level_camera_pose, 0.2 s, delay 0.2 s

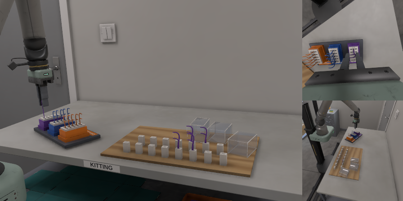R -400 246 1073, 2 100 -2, -67 2 75, 19. Base. Camera 359, -1 23 97, 100 5 0
R400561518502600498433502575019 B500500500

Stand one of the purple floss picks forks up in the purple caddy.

R400564518501600498433502575017
